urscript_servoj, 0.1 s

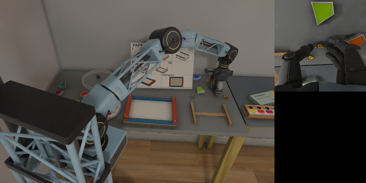R joints 18 65 -28 54 28 66 -55, 835 -442 31, 0 0 -100, 98 22 0, 43, tips 0 -34 176, 30 32 178, 0 32 178, -30 32 178. Torso joints 447. Base. Camera -348 -398 864, 72 31 -62, 40 -92 0
servoj([0.3146, 1.1371, -0.4807, 0.9509, 0.4814, 1.1513, -0.9616])
rq_move(183)
set_thumb([0.000, -0.034, 0.176])
set_index([0.030, 0.032, 0.178])
set_middle([0.000, 0.032, 0.178])
set_ring([-0.030, 0.032, 0.178])
set_torso([0.447])
set_base([0.000, 0.000, 0.0000])

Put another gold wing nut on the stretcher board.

servoj([0.3159, 1.1443, -0.4772, 0.9522, 0.4821, 1.1406, -0.9631])
set_middle([0.000, 0.031, 0.178])
set_ring([-0.030, 0.031, 0.178])
set_base([0.000, 0.000, -0.0003])
